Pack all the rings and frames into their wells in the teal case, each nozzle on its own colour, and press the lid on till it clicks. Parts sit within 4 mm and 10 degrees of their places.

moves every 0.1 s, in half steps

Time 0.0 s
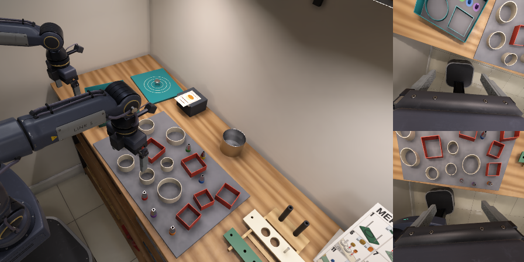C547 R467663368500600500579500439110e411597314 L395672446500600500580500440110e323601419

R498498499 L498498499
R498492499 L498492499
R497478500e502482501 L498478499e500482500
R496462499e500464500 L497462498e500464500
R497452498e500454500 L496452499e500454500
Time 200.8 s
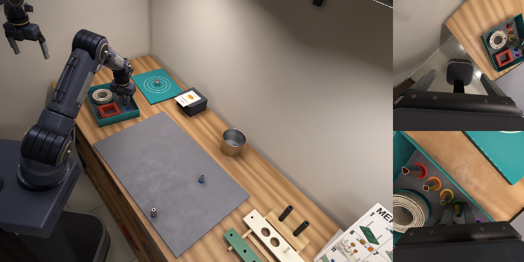C547 R434730499501600501598499481023e426617442 L349661485500600500599500490110e301589424

hold
hold
hold
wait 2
R498490499
R498476499
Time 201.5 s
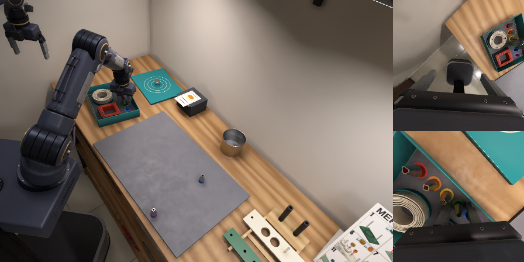C547 R434729499501600500598499481038e426617441 L349661485500600500599500490110e301589424

R499452497
R499430497
R508422488
R523432473500502500500
R544448452
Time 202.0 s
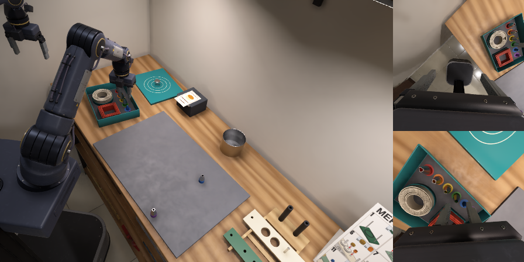C547 R436713497501600501598499480038e427608433 L349661485500600500599500490110e301589424

R561466431499504502500
R574482417497506501500
R578492413498508499500
R578498413500506500500
R577498415500506500500
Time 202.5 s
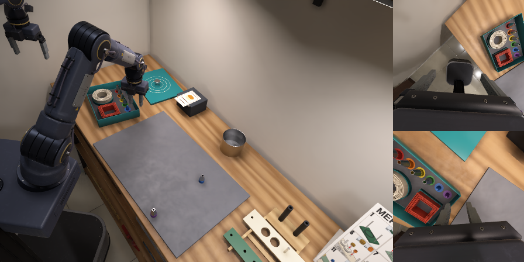C547 R455709477501600500597500475038e435600419 L349661485500600500599500490110e301589424

R577498415500506500500
R578498413500506500500
R575498414500506500500
R578498413498508499500
R577498415498508499500
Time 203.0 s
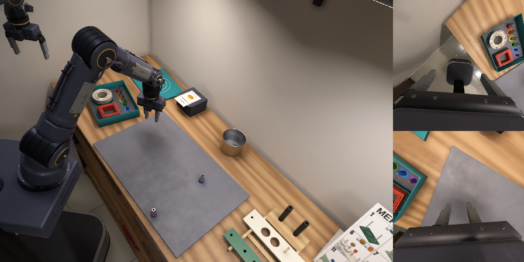C547 R475709454500600500595500470038e443597406 L349661485500600500599500490110e301589424

R575498416500506500500
R577498415500506500500
R579498411500506500500
R578498413500506500500
R577498415500506500500
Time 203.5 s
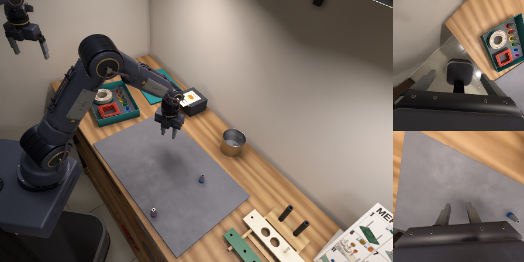C547 R496709432500600500593500464038e449597398 L349661485500600500599500490110e301589424

R577498415500506500500
R576498412498508499500
R575498414498508499500
R577498415500506500500
R576502416501506498500
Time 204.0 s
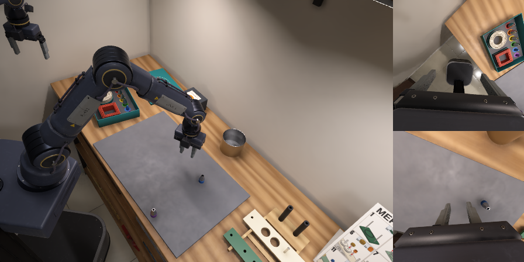C547 R516709409499600500591501459038e457602393 L349661485500600500599500490110e301589424

R570508420501506498500
R559514430
R543522450500502500500
R526524468
R513522482
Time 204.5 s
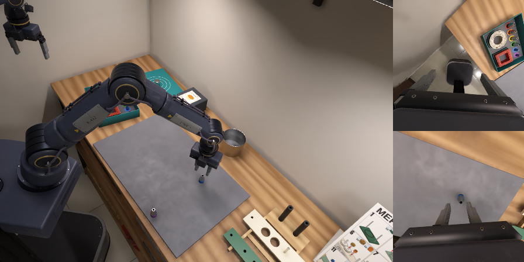C547 R530714394499600500590501456038e466610390 L349661485500600500599500490110e301589424

R504516491
R500512496
R498506499
hold
hold
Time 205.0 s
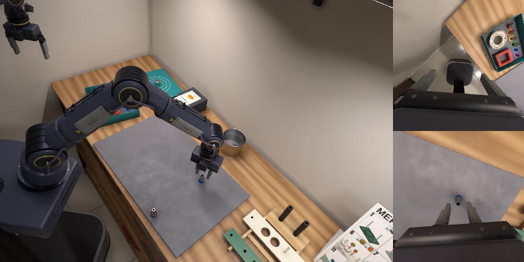C547 R531717393499600500590500456038e468612390 L349661485500600500599500490110e301589424

hold
hold
R498508499
R499520502
R497532501
R498536499
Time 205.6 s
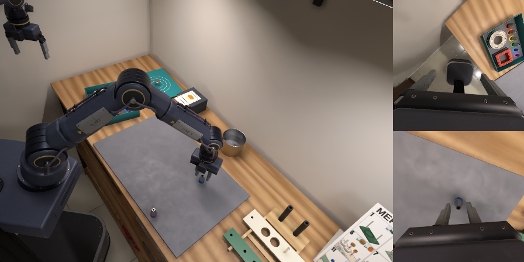C547 R531722393499600500590500456038e469614390 L349661485500600500599500490110e301589424

R496536498501500498500
R498530499
R499518497
R499510497
hold
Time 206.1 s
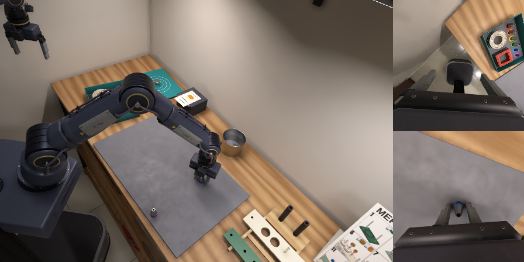C547 R531728393500600500590500456038e472618391 L349661485500600500599500490110e301589424

R498500499
hold
hold
R498496499500500500482
hold
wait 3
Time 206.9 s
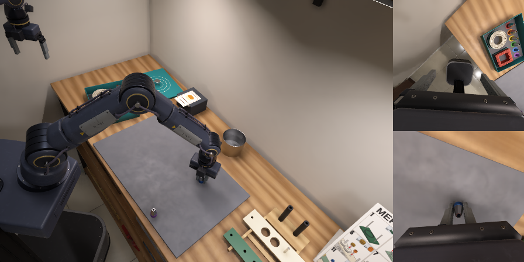C547 R531728393500600500590500456022e472618391 L349661485500600500599500490110e301589424

hold
R497496497500500500497
R497484497
R499468497
R498444499
R495428502
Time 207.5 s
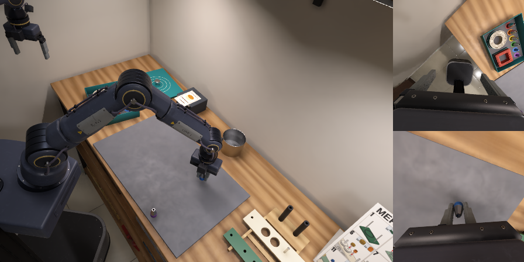C547 R531720393500600500590500456022e469615390 L349661485500600500599500490110e301589424

R483428512
R469440530500498500500
R450458550500496500500
R434472566500494500500
R423484576500494500500
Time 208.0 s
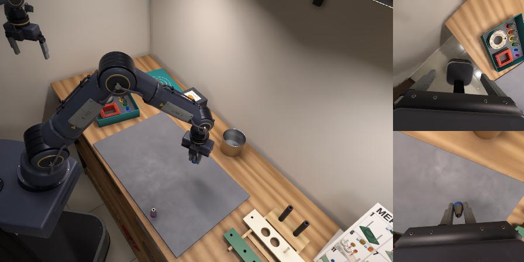C547 R520708405500600500591500459022e459604391 L349661485500600500599500490110e301589424

R421494576500494500500
R423498576500494500500
R423498576500494500500
R422498578499494502500
R419498579500492500500
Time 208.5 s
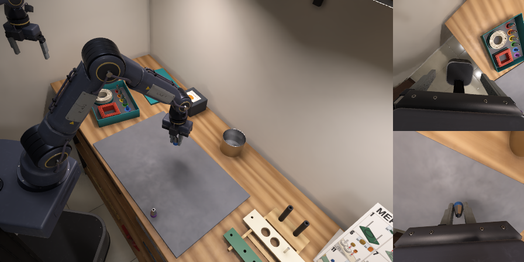C547 R500708426500600499593499464022e450598395 L349661485500600500599500490110e301589424

R422498578500492500500
R423498576502494501500e474494528
R419498579502494501500
R420498577500494500500
R423496576500494500500
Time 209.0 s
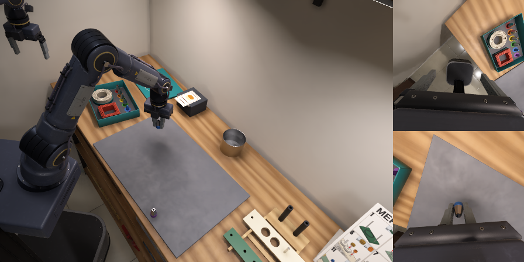C547 R480708448501600500595499469022e443596402 L349661485500600500599500490110e301590424

R422498578499494502500
R423498576502494501500
R422498578502492501500
R422498578500492500500
R423498576500494500500
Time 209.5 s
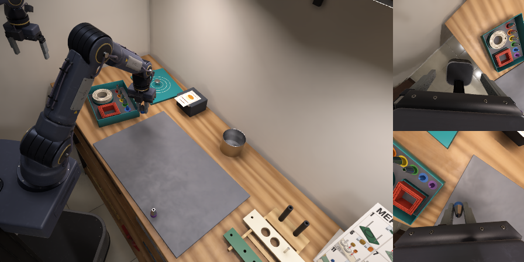C547 R460708469500600499597500475022e438597413 L349661485500600500599500490110e301590424

R422500578500494500500
R422500578502494501500
R427508572502494501500
R436514563500494500500
R449522547500496500500
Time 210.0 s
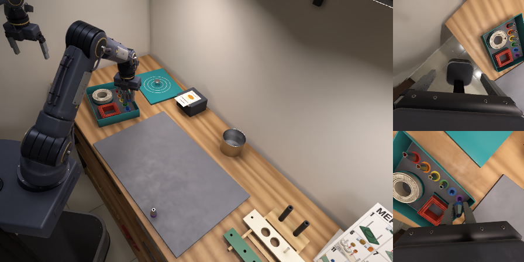C547 R442710488500600499598500480022e430603426 L349661485500600500599500490110e301590424

R465528532
R483526517
R493520506
R498514499
R499508497
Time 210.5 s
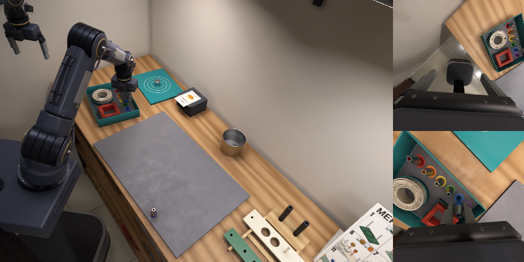C547 R438716491500600500598500480022e428607432 L349661485500600500599500490110e301590424

hold
R499500497
hold
hold
R501508498
R503518499501500498500
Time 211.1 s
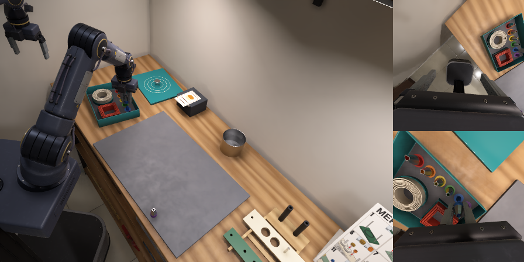C547 R439718491500600500598500480022e428607432 L349661485500600500599500490110e301590424

R503524499
R501528498
R499528497
R498528499
R498528499
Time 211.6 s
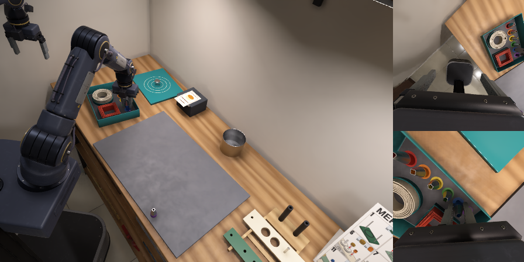C547 R439726491501600500598499480022e429611435 L349661485500600500599500490110e301590424

R498526499
R499518497
R499510497
R499506497
hold
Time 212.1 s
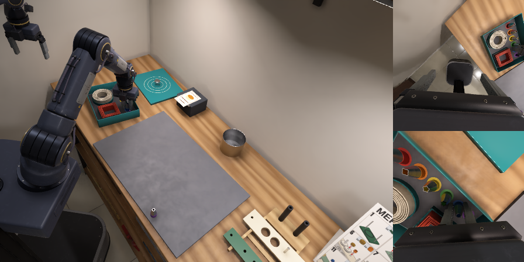C547 R439729491501600500598499480022e429614438 L349661485500600500599500490110e301590424

hold
R499500497500500500516
hold
hold
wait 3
R498490499
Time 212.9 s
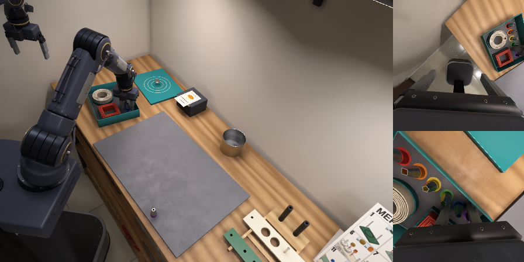C547 R439730491501600500598499480038e429614438 L349661485500600500599500490110e301590424

R498476499
R498454499
R499432497
R505424489
R515432472
